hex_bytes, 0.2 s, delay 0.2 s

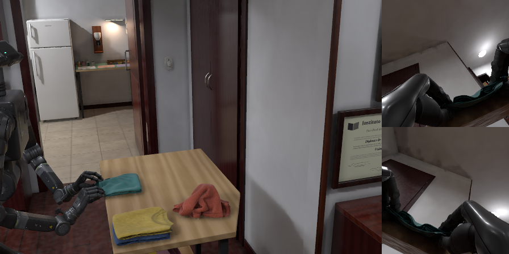R -435 818 1659, 79 8 60, 8 -100 3, 4, tips 15 33 126, 22 51 126, 4 52 127, -13 49 122, -27 49 109. L -468 820 1782, 99 8 -12, -9 100 -3, 2, tips 16 -35 126, 21 -51 126, 4 -51 126, -13 -48 122, -28 -49 109. Base. Camera 834, -1 30 96, 100 3 0

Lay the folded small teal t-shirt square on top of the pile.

800800800800800800FFF8008008008008008008008008008008008008008008008027F8802800800800FF77FA8248298017DE8188007F380E800800800800800800800800800
